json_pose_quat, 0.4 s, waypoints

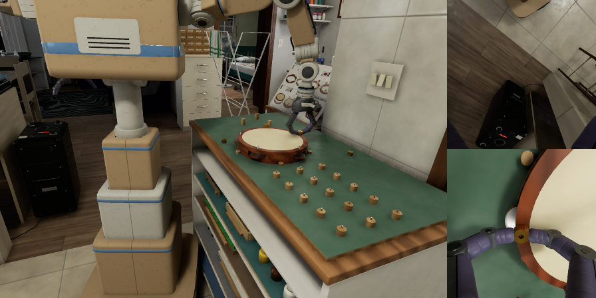R -57 -656 936, 0 0 -100, -30 95 0, 11, tips 0 -14 129, 0 13 131. L 266 319 1005, 0 0 -100, -87 49 0, 126, tips 0 101 126, 0 -101 129. Base. Camera -1025 -331 1290, 92 -3 -40, -2 -100 3
{"right": {"position": [-0.057, -0.656, 0.936], "rotation": [0.001, -0.153, 0.988, -0.001], "gripper": 0.011, "thumb": [0.000, -0.014, 0.129], "index": [0.000, 0.013, 0.131]}, "left": {"position": [0.266, 0.319, 1.005], "rotation": [0.000, 0.505, -0.863, 0.001], "gripper": 0.126, "thumb": [0.000, 0.101, 0.126], "index": [0.000, -0.101, 0.129]}, "base": [0.000, 0.000, 0.000]}

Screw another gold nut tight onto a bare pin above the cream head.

{"right": {"position": [-0.057, -0.656, 0.937], "rotation": [-0.001, 0.298, 0.954, 0.000], "gripper": 0.000, "thumb": [0.000, 0.003, 0.118], "index": [0.000, -0.013, 0.111]}, "left": {"thumb": [0.000, 0.102, 0.126]}}
